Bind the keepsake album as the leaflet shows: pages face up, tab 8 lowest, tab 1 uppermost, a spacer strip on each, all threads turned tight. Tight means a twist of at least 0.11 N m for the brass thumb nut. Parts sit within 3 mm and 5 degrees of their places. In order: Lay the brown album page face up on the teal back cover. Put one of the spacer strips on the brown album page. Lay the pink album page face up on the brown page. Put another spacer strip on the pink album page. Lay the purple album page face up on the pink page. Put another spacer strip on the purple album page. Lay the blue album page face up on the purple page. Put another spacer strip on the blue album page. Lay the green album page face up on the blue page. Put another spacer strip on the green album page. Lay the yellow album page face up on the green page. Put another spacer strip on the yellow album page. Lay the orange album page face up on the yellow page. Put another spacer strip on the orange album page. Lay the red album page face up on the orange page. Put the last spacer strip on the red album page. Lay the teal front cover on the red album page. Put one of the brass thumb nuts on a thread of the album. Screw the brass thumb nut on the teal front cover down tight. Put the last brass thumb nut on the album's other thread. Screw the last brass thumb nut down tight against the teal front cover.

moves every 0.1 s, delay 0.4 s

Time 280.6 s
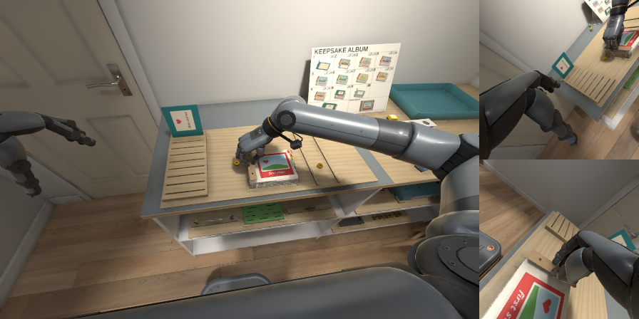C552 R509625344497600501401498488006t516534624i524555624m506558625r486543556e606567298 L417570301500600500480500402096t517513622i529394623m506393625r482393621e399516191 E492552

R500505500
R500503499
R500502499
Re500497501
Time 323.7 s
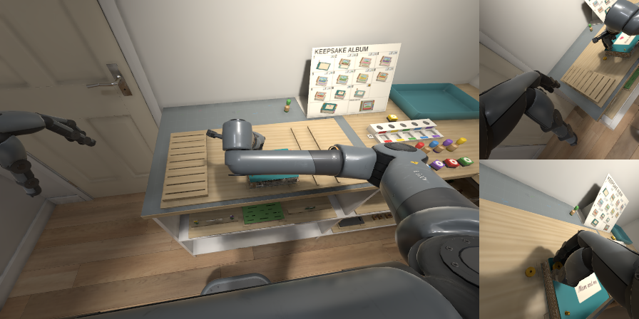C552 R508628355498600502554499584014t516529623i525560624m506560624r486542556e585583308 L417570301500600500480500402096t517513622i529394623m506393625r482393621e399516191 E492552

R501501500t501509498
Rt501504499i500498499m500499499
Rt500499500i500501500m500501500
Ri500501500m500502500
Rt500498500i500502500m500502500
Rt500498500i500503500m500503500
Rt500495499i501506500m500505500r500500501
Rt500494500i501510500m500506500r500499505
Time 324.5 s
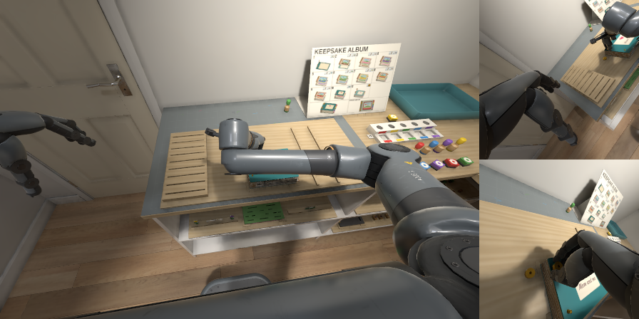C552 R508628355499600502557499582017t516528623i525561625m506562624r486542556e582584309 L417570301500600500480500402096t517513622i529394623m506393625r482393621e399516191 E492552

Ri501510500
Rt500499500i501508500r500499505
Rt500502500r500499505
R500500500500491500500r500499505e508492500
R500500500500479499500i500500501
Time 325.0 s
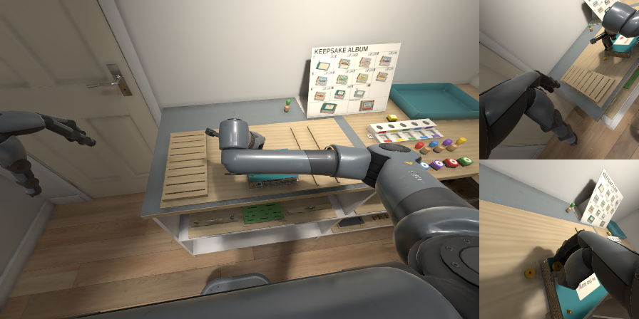C552 R508628355499600502557499582026t516524623i525565624m506567624r487542558e582584309 L417570301500600500480500402096t517513622i529394623m506393625r482393621e399516191 E492552

R501500500500466499500t500502500i500502500
R502501500499456500500t500506499i500498500m500498500r500500499
R503501500499450500500t498509498i500497499m500497499r500500497e541473482
R505501500500448499500t496510498i500496499m500497499
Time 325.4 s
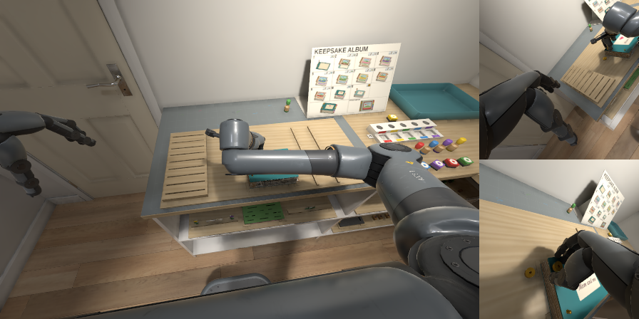C552 R508628355499600502552499585031t517523623i526573624m506569624r487540565e584582309 L417570301500600500480500402096t517513622i529394623m506393625r482393621e399516191 E492552

R507501501500448499500t494509498i500496499m500497499r500500497 L503499501
R510501502500449499500r500500497e523467487
R509501504500452500500t493504499i500498500
R504500503500455501500t495491502i500500501m500504501r500500505
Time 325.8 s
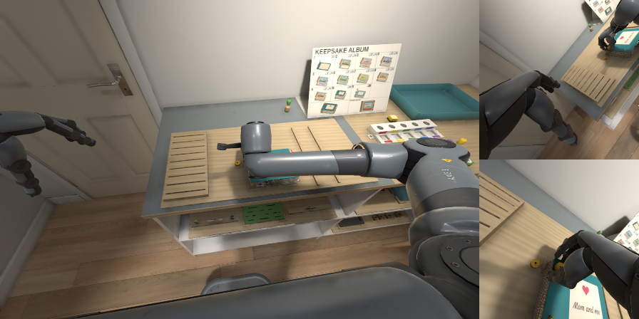C552 R507628354499600501494499600028t524525623i526572624m506567624r487540565e598574304 L417570301500600500480500402096t517513622i529394623m506393625r482393621e400516191 E492552

R501500502500459500500t495489503m500505502
R499500502500462500500t495487503 L497501500
R500501501499464500500t496490502
R501501500499465500500
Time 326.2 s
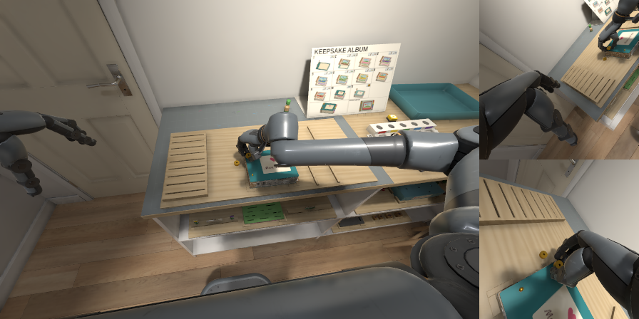C552 R507629354500600501428499569017t521533621i526568623m506565623r487540561e606561300 L417570302500600500480500402096t517513622i529394623m506393625r482393621e398516192 E492552

R501501500499462500500m500499500
R500501500499459500500t499497500
R499500500499454500500
R499500500499449500500t500500499e462513523
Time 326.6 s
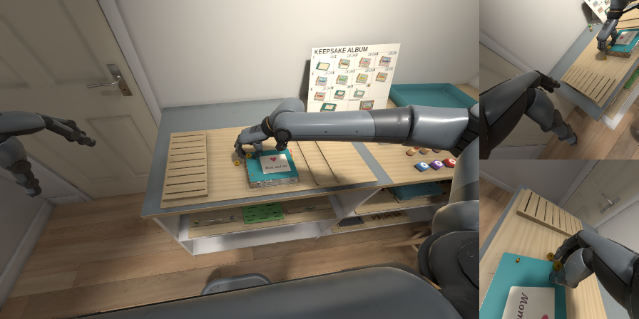C552 R508628354500600502402500519029t517524624i526569624m506570625r487540567e604553304 L417570301500600500480500402096t517513622i529394623m506393625r482393621e399516192 E492552

R499500500499446500500t500502499
R499500500499446499500t501503499
R500499500500447499500t501504500e454503518
R500499500500448499500t502503500
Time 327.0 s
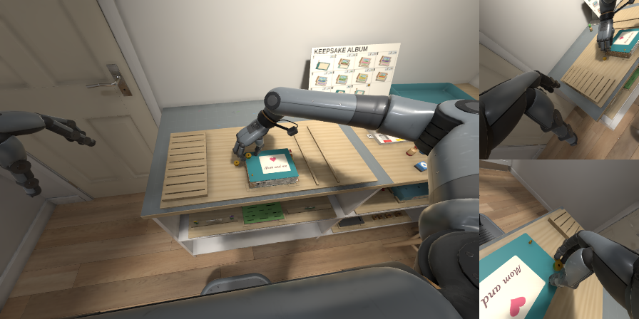C552 R508628354500600503408501460033t515519625i526569624m506569625r487540567e594558310 L417570301500600500480500402096t517513622i529394623m506393625r482393621e399516191 E492552

R500499500500456499500
R500499500500466498500t501501500e474497506
R500499500500479498500
R500499500500491499500
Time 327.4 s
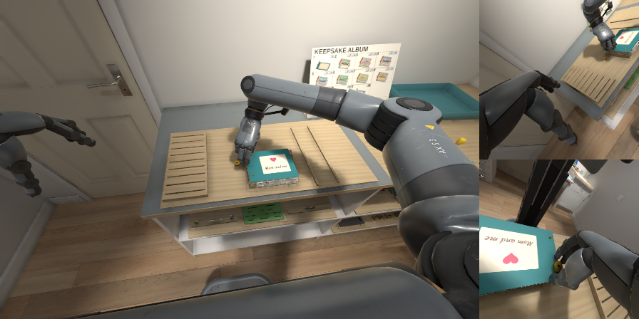C552 R508629354499600502464502407030t516522624i526569624m506569625r487540567e576561318 L417570301500600500480500402096t517513622i529394623m506393625r482393621e399516191 E492552

L501500500
hold
Rt500502500m500498500
Rt500506500i500496500m500494500
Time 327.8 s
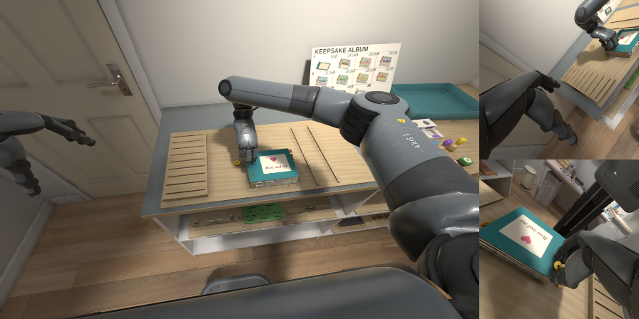C552 R508628354499600502516502401028t517524624i526569624m506569625r487540567e565561321 L417570301500600500480500402096t517513622i529394623m506393625r482393621e399516191 E492552

hold
Rt500505500i500496500m500494500
Rt500505500i500496500m500494500
Rt500500499i500496501m500497500
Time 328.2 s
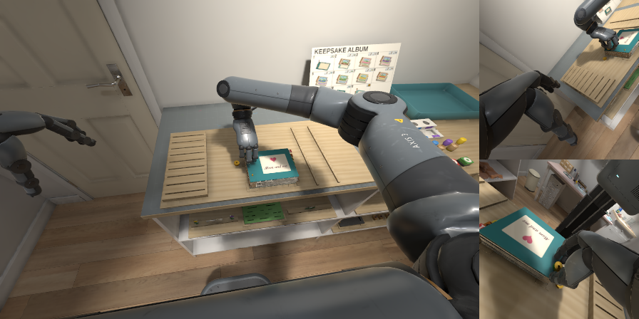C552 R508628354500600502517502401028t517524624i526569624m506568625r487540567e565561321 L417570301500600500480500402096t517513622i529394623m506393625r482393621e399516191 E492552

Ri500496500m500500499
Ri500495500
Rt500501500i500498499m500498499
Rt500505499i500497499m500495499r500500499
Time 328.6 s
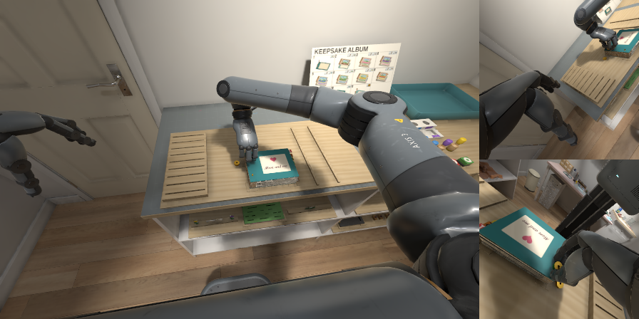C552 R508628354500600502516502401017t517529624i525564624m506562625r487540567e565561321 L417570301500600500480500402096t517513622i529394623m506393625r482393621e399516191 E492552

R499500500t501508499i500496499m500494499r500500497
hold
Rr500500497
R500500500t500507498m500496498r500500497
Rr500500497
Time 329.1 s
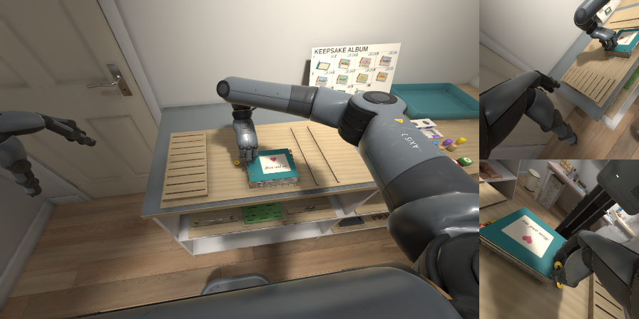C552 R508628354500600502516502401016t517529623i525561625m506562625r487540567e565561321 L417570301500600500480500402096t517513622i529394623m506393625r482393621e399516191 E492552

Rr500500497
hold
Rr500500497
hold
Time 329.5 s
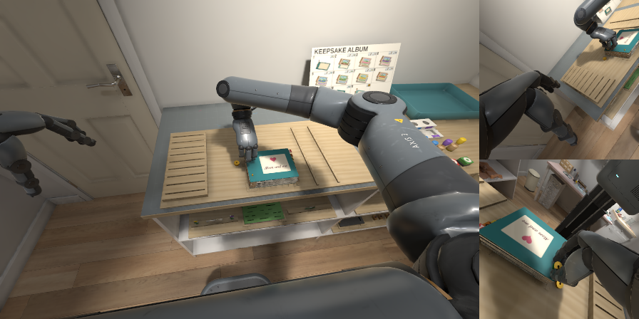C552 R508628354500600502516502401014t517530624i525561625m506561625r487540563e565561321 L417570301500600500480500402096t517513622i529394623m506393625r482393621e399516191 E492552

R500500500500508500500
R500500500500520501500r500501499
R500500500500533501500
R499500500500543501500e533499491
R500501499500549501500i500496498r500501499
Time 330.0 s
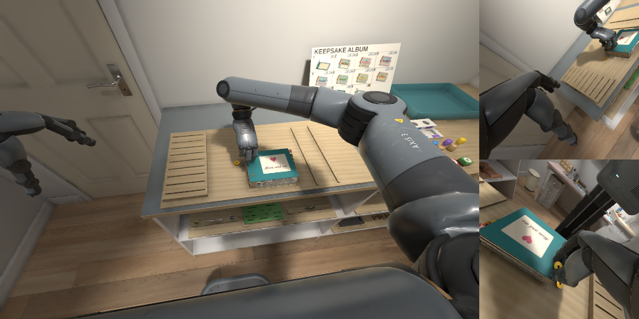C552 R508628354500600502516502401014t517530623i525561625m506561625r487541559e565561321 L417570301500600500480500402096t517513622i529394623m506393625r482393621e399516191 E492552

R500501500500552501500t501508498i500495498
R499501500500552501500t501510498m500495498r500501499e545493480
R500501500500550501500
R500501500500544501500
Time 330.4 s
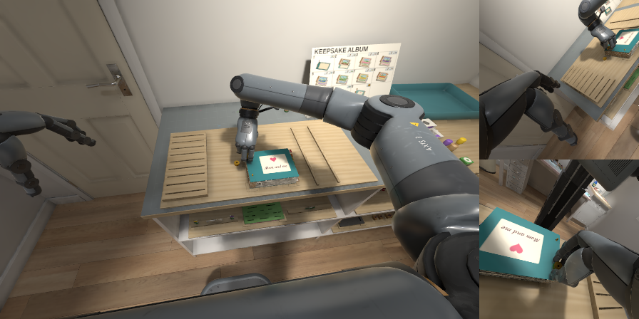C552 R508628354500600502463502407014t517530623i525561625m506561625r487541558e578561317 L417570301500600500480500402096t517513622i529394623m506393625r482393621e399516191 E492552

R500501500500538501500
R500501501500533501500e520486486
R500501501500530501500
R501501501501527500500
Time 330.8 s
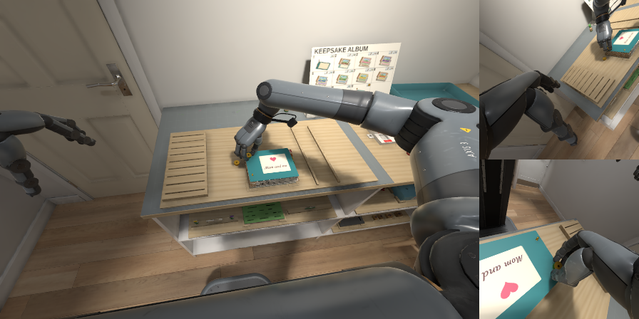C552 R508628354500600502413501451014t516530623i525560624m506560625r486542557e592558312 L417570302500600500480500402096t517513622i529394623m506393625r482393621e399516191 E492552

R501502501501526500500
R501502501500525500500
R501502501500525501500
R501502502500527501500
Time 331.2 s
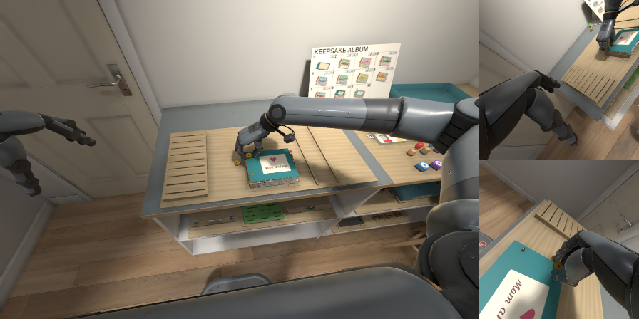C552 R508628354500600501400500500014t516530623i525561624m506560625r486543557e601554306 L417570302500600500480500402096t517513622i529394623m506393625r482393621e399516192 E492552

R501502502500530500500
R501502501500532500500
R501502501501534500500
R501502502501536500500
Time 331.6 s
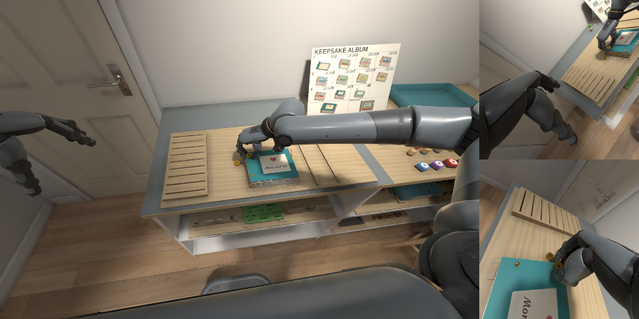C552 R508628354500600502407499537014t516530623i525561625m506560625r486543557e605552302 L417570302500600500480500402096t517513622i529394623m506393625r482393621e399516192 E492552

R501502502500539500500
R501502502500544500500e481524512
R501502502500549499500
R501502502500552499500t502510497i500495498e464525520
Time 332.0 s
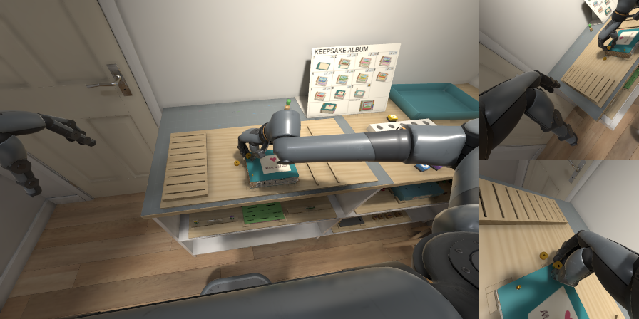C552 R507628354499600502433498574014t516530623i525561625m506561625r486543557e606560300 L417570301500600500480500402096t517513622i529394623m506393625r482393621e399516191 E492552

R502502501500552499500
R502501501500544499500
R501501500500534498500
R501501500500522498500
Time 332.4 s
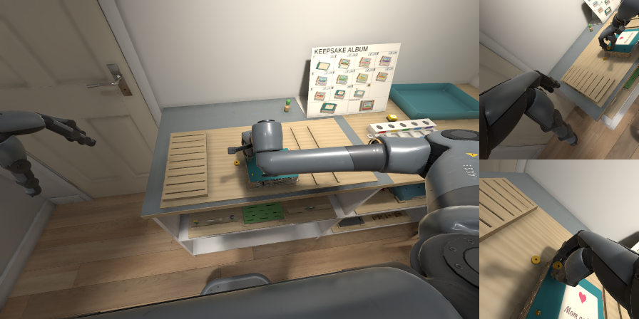C552 R507628354498600501501499600014t516530624i525561624m506560625r486543557e595573307 L417570302500600500480500402096t517513622i529394623m506393625r482393621e399516192 E492552

hold
hold
Rt502509498i500496499m500496499
hold
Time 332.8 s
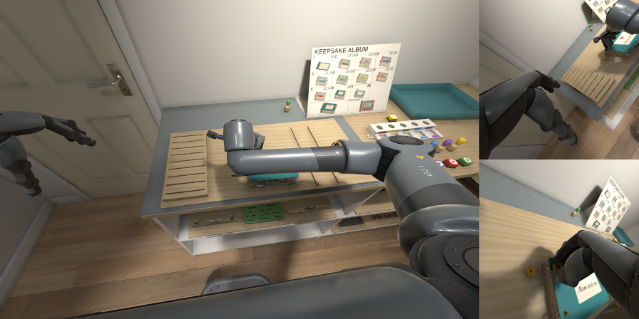C552 R508628355498600502553499585014t517530623i525560624m506560625r486543557e584580310 L417570301500600500480500402096t517513622i529394623m506393625r482393621e399516191 E492552

Rt501504499i500498500m500498500
Rt499500500i500500499m500500499
Rt500499500i500501500m500501500
Rt500498500i500502500m500502500
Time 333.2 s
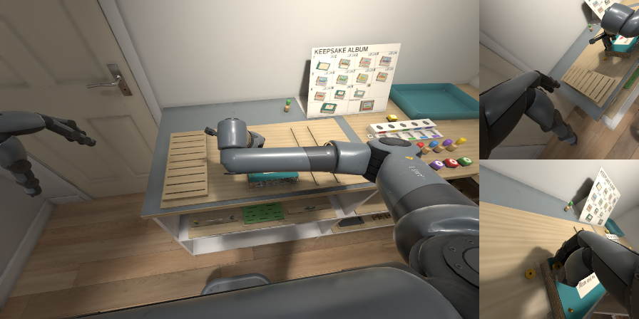C552 R508628355499600502559499580014t517530623i525560624m506560625r486543557e582581311 L417570301500600500480500402096t517513622i529394623m506393625r482393621e399516191 E492552

Rt500498500i500503500m500503500
Rt500496500i500504500m500505500
Rt500495500i501505500m500508500r500499504
Rt500495500i500505501m500506500r500498506
Rt500496500r500498508
Rt500501500
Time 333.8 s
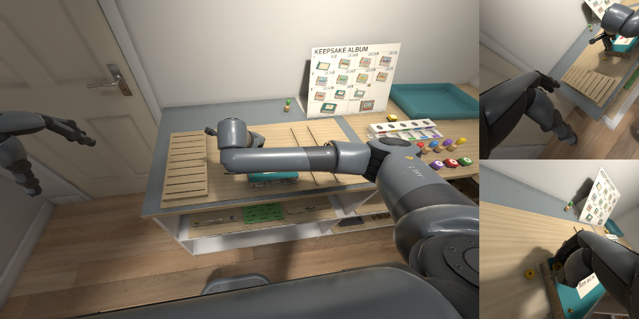C552 R508628355500600502559499580018t517527623i525563624m506562625r486543557e582581311 L417570301500600500480500402096t517513622i529394623m506393625r482393621e399516191 E492552

R500500500500492500500i500503500r500500504e508493500
R500501500500480500500r500500502
R501501501499467500500
R501501500499456500500e537478486
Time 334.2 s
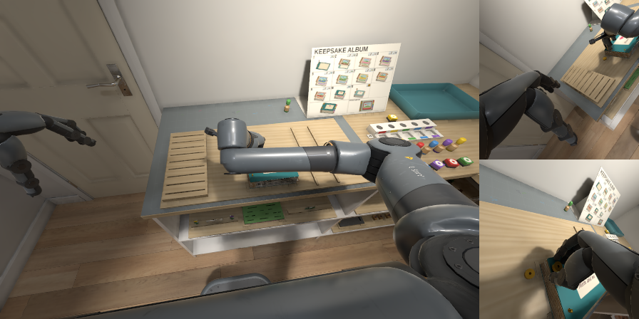C552 R508628355500600502559499580029t517522623i525567625m506569625r487541562e582581311 L417570301500600500480500402096t517513622i529394623m506393625r482393621e399516191 E492552

R503501499500449500500
R504501499500447499500t495502500i500499500
R507502500499447499500t493501500e532470481
R509502501499448499500t488499500e525466485 L503499501
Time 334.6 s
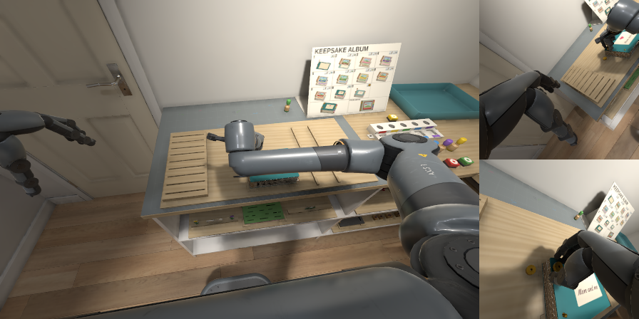C552 R507628355499600502535499594030t519523624i526570625m506569625r487540566e589576309 L417570301500600500480500402096t517513622i529394623m506393625r482393621e399516191 E492552

R508501501499450500500t490497500
R503502500499453501500t493497500
R500501501500458501500t496496500e494468507 Le500501500
R499501502500463500500 L498501500
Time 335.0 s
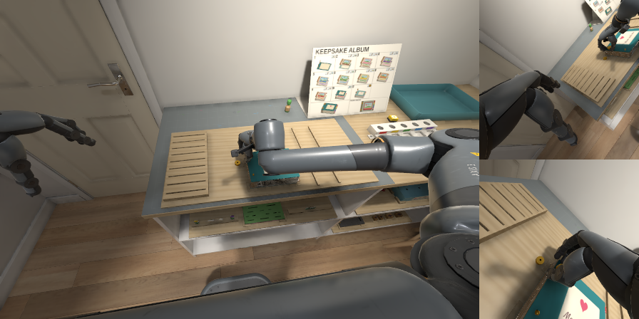C552 R507628354500600501460499592025t523527623i526569625m506569624r487540566e604565302 L418570302500600500480500402096t517513622i529394623m506393625r482393621e400516192 E492552

R500501502500466500500t499496501
R501500500499466500500t500497501
R501500500499464500500t501498501
R499500499499461501500t502499500
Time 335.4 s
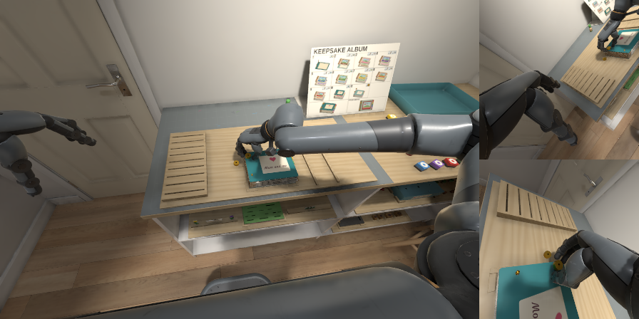C552 R508628354500600502410499544026t514526623i526569625m506569624r487540566e605552302 L417570302500600500480500402096t517513622i529394623m506393625r482393621e399516192 E492552

R498500499499456500500t502500500 L499500500
R499500500499450500500t502500500e465515522
R499500500499446500500t501501500
R499499500499445499500t501501500
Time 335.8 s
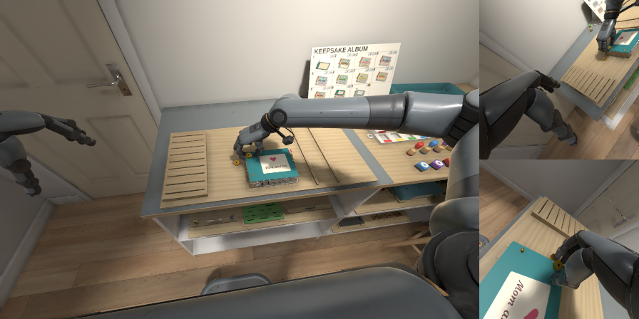C552 R508628354500600502400501495030t514523624i526569625m506569624r487540566e599550307 L417570302500600500480500402096t517513622i529394623m506393625r482393621e399516191 E492552

R499499500500445499500e453504518
R500499500500447499500t501501500e453496516
R500499500500454498500
R500499500500463498500
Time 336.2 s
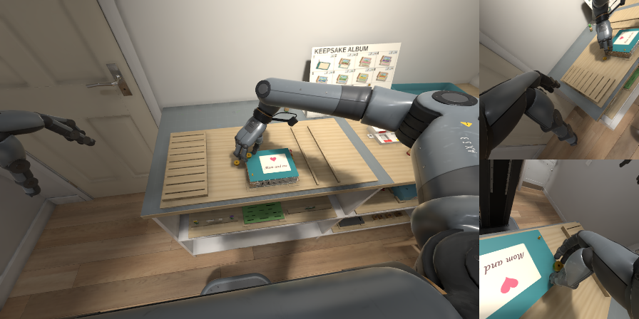C552 R508628354499600502428501431030t516523624i526569625m506569625r487540566e586557315 L417570301500600500480500402096t517513622i529394623m506393625r482393621e399516191 E492552

R500500500499477499500
R500500500499490499500
hold
hold
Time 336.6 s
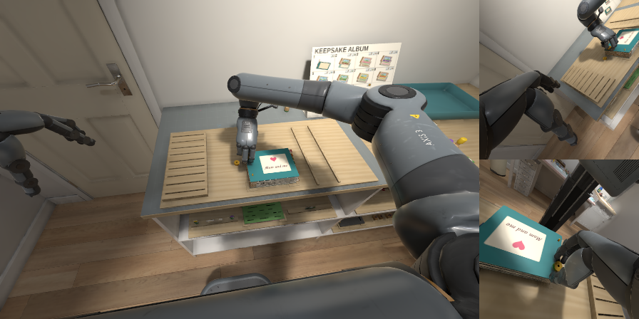C552 R508628354499600502495502400029t517524624i526569625m506569625r487540566e569557321 L417570301500600500480500402096t517513622i529394623m506393625r482393621e399516191 E492552

Rt500501500
Rt500506500i500495500m500495500
hold
Rt500505500m500495500
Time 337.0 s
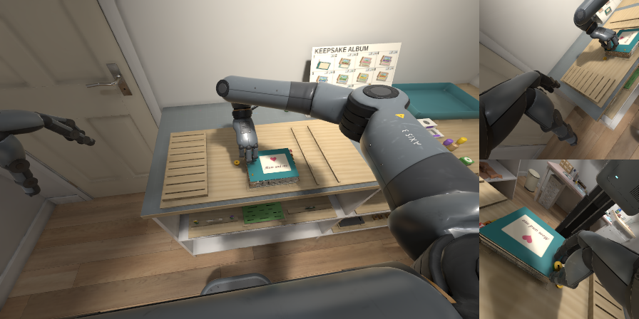C552 R508628354500600501517501401028t517524624i526569625m506569625r487540566e564558321 L417570301500600500480500402096t517513622i529394623m506393625r482393621e399516191 E492552

Rt500505500i500495500m500495500
Rt500500499i500495500m500495500
Ri500495500m500495500
Rt500504499i500499499m500499499
Rt501509498i500499499m500498498r500500499
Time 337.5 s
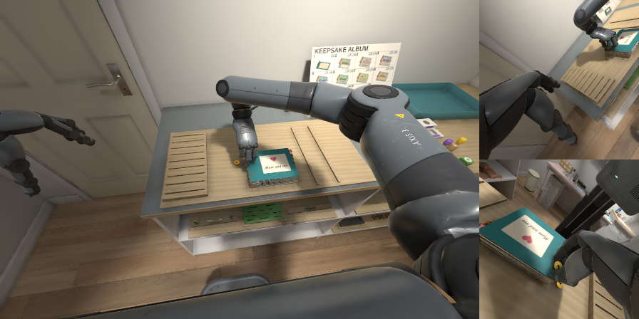C552 R508628354500600501516501401019t517529624i525564625m506564625r487540566e564558321 L417570301500600500480500402096t517513622i529394623m506393625r482393621e399516191 E492552

Rt501514497i500497499m500497498r500500497
Ri500496499m500495498
Rr500500497
Ri500495498r500500497
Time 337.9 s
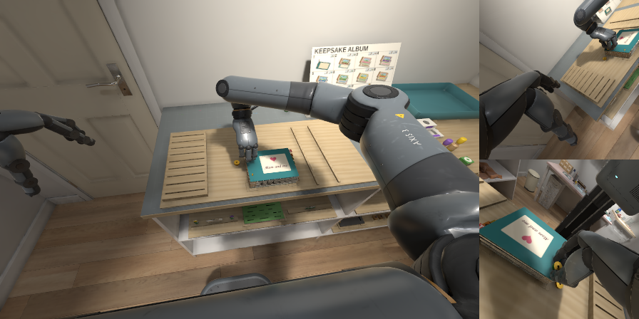C552 R508628354500600501516501401016t517528623i525561625m506561625r487540566e564558322 L417570301500600500480500402096t517513622i529394623m506393625r482393621e399516191 E492552

hold
Rr500500497
hold
Rr500501497
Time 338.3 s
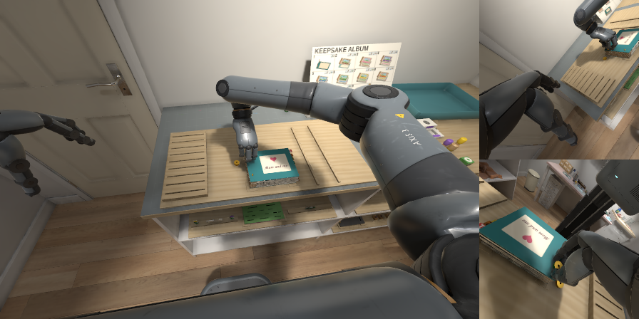C552 R508628354500600501516501401014t517531623i525562625m506562624r487540563e564558321 L417570301500600500480500402096t517513622i529394623m506393625r482393621e399516191 E492552

hold
hold
R500499499501507501500r500501498
R500499499501519501500e512497499
R500500499500533500500
